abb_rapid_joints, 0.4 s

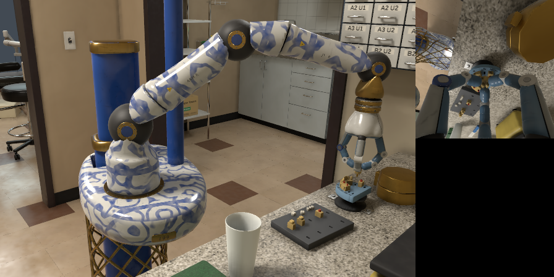R joints -70 45 -8 62 2 75 51, 311 519 86, 5 -5 -100, 97 22 4, 14, tips 0 -15 132, 13 8 132, -13 7 132. Torso joints 518. Base. Camera 995 -148 463, -88 34 -32, 35 94 1
MoveAbsJ [-69.8,44.6,-7.6,62.0,1.7,75.1,50.9], vmax, fine, tool0;
g_MoveTo 14.1;
Set_thumb [0.0,-14.6,132.3];
Set_index [13.5,8.1,132.4];
Set_middle [-12.7,7.5,132.5];
Set_torso [518.4];
Set_base [0.0,0.0,0.0];

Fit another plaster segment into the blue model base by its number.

MoveAbsJ [-70.1,44.5,-8.3,62.9,2.2,74.0,50.4], vmax, fine, tool0;
g_MoveTo 0.0;
Set_thumb [0.0,-13.8,132.2];
Set_index [11.5,6.9,131.3];
Set_middle [-10.3,6.4,130.5];
